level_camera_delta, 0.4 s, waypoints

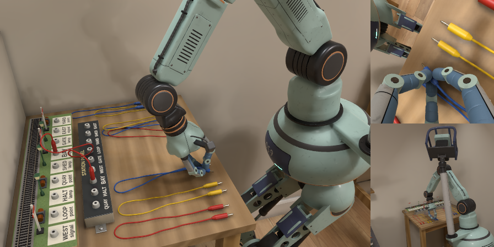R 44 584 680, 42 90 12, -86 43 -26, 6, tips 0 -9 145, 9 4 146, -12 6 147. Base. Camera 612, 0 55 83, 100 0 0

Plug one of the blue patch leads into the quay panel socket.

R507470502488500540494t500508496i485493491m515493492 B500500500
